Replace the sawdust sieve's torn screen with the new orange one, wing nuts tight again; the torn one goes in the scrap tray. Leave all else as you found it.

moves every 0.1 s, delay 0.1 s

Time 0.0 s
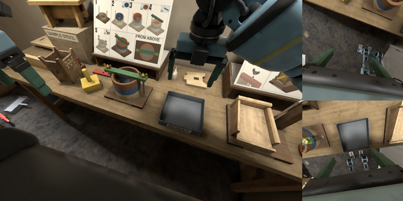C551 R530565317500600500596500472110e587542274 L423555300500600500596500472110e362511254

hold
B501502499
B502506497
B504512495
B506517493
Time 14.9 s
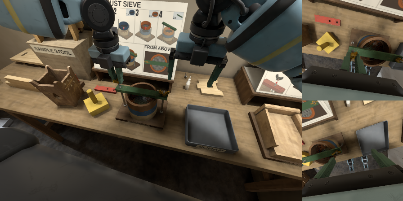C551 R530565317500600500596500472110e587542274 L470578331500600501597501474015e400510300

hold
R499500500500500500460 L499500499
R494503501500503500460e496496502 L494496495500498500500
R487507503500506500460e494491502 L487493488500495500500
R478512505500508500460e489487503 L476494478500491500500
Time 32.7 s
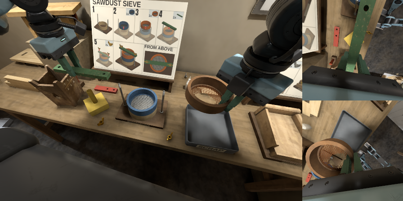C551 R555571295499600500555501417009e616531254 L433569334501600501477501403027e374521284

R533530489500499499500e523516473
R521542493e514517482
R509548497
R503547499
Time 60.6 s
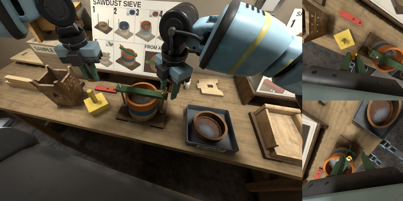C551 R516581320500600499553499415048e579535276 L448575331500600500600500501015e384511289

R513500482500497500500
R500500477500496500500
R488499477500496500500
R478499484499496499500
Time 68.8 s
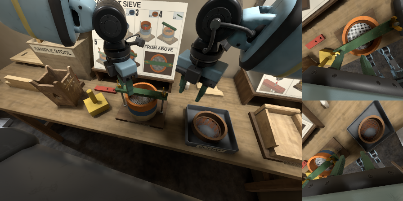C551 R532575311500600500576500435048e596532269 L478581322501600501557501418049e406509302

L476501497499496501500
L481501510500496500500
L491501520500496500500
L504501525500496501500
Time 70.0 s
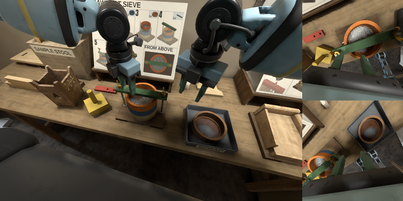C551 R532575311500600500576500435048e596532269 L479582324500600501570501428049e407509302

L478502496500496500500
L480501509499496500500
L489500519499497500500
L500500526500497501500
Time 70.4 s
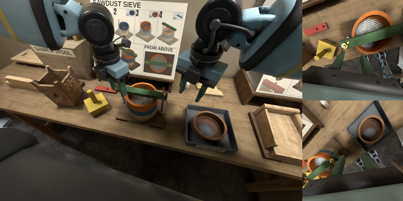C551 R532575311500600500576500435048e596532270 L471582323501600500574500433047e399510299

L512500526501496501500
L523500520501496500500
L526500507500497500500e522504511
L522500492500497500500e513507508
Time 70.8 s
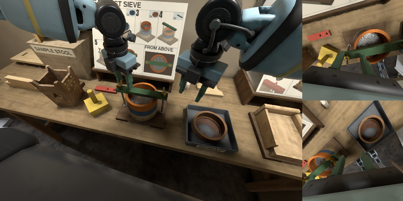C551 R532575311500600500576500435048e596532269 L477582332500600500578500437048e406510302

L513500482501497499500e503504503
L501499475501497499500e492500497
L489499476500496500500
L479499481499496500500
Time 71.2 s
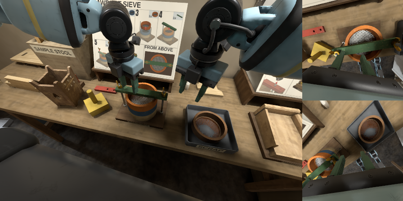C551 R532575311500600500576500435048e596532269 L481582325500600501580500441048e408511304

L476499493500496500500
L479499507500496500500
L488500518499497500500
L498501526500497501500
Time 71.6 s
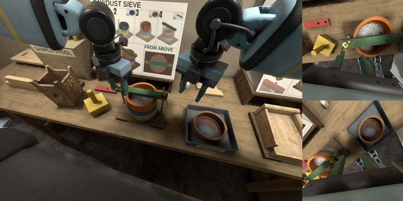C551 R532575311500600500576500435048e596532270 L471581323501600501584500446048e399511300

L510501527500496501500
L520501521500496500500
L524500510500497500500
L521500496501497500500e516499506
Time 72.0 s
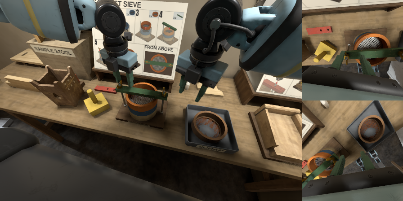C551 R532575311500600500576500435048e596532269 L477582333500600500587500451048e406512303

L514500484501496499500
L504500476500496499500
L493500475500497500500
L482500479500497500500
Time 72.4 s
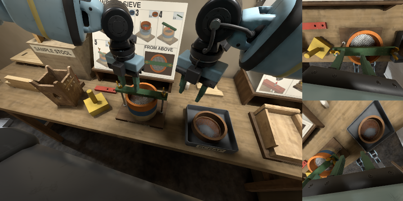C551 R532575311500600500576500435048e596532269 L481582326500600501589500455048e409510304

L477500490499496500500
L478500505499496500500
L487500516500496501500
L498500524500496501500
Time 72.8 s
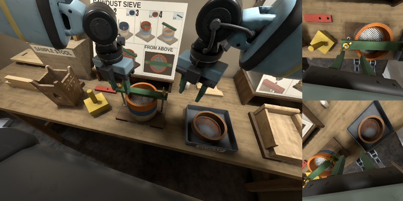C551 R532575311500600500576500435048e596532270 L472582324501600501592500460048e401511300

L501502522500497500500
L494504512
L490506503e492507499
L494506499
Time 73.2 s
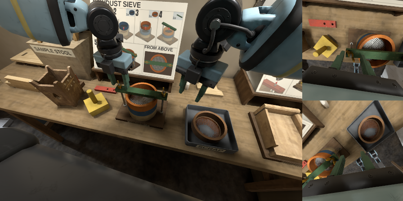C551 R532575311500600500576500435048e596532269 L470583331500600500593500463048e402511301

L499504499
hold
hold
hold
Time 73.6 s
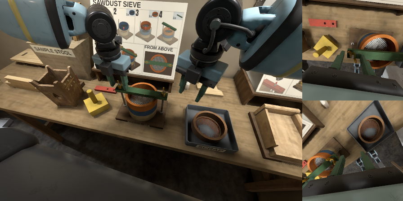C551 R532575311500600500576500435048e596532269 L470584331500600501593500463048e400513301

L500500500500500500460
L500500500500500500460
L500500500500500500462
hold
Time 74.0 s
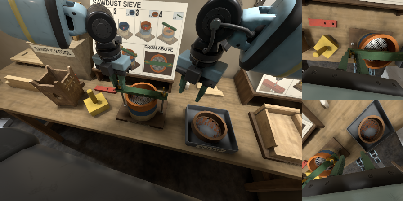C551 R532575311500600500576500435048e596532269 L470584331500600501593500463018e400513301

hold
hold
L500500500500504500500
L500501500500521500500
L500501500500539500500
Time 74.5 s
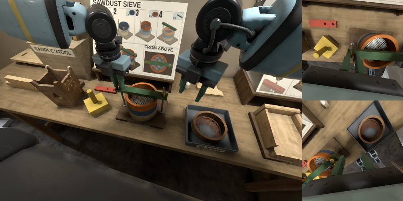C551 R532575311500600500576500435048e596532269 L470585331500600501592500461015e400513301

L500501500500547500500
L500501500500548500500e497509502
L500501500500549500500
L500501500500546500500
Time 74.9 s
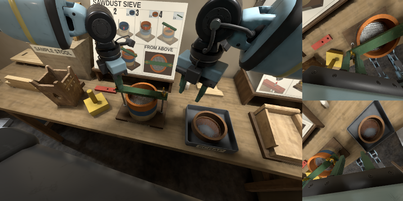C551 R532575311500600500576500435048e596532269 L470584331501600500549500413015e399516302

L500501499500529500500
hold
L500501499500503500500
hold
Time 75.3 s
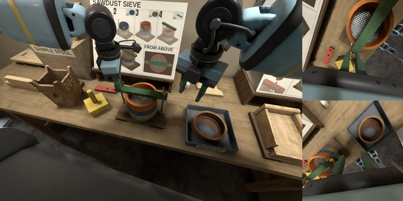C551 R532575311500600500576500435048e596532269 L469584331501600501509500400016e399517302

hold
L500501499500501500535
hold
hold
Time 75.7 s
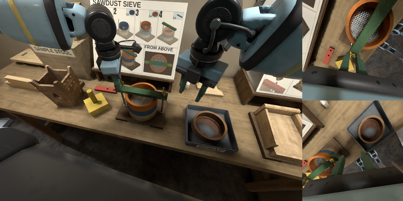C551 R532575311500600500576500435048e596532269 L469585331501600501508501400025e399517302

hold
R499500501500499500500 L500498500
R491500505500497500500 L500490500
R481500510500495500500 L500481501
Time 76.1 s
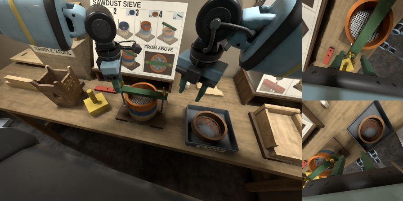C551 R532575311500600500577500436048e595532270 L470585331501600501507501400051e399517302

R469501515500492500500 L500471501e500490496
R461503518500491500500 L497466500e498491495
R464511517500491500500 L484471502
R473519514501493500500 L468482503
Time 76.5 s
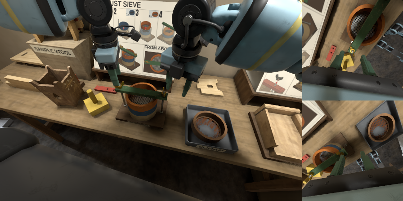C551 R520576317500600499583499444048e583532275 L469573331501600501508501400051e398513300

R485521508 L456492505
R495518503500499501500 L450498505
R500511501 L452501504
L458500502e474516483
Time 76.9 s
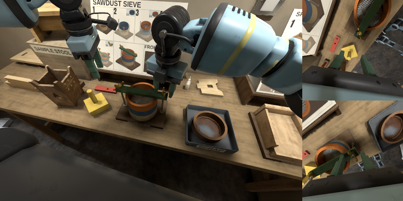C551 R512584321500600499587500450048e575536278 L451568333501600501508501400051e386515292

L469500501
L479501501
L490501501
hold
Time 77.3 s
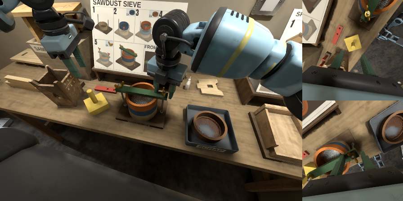C551 R512585321500600500587500450048e576537278 L437568334501600501507500400051e377520286

hold
hold
hold
R500500500500500500460
R500500500500500500460
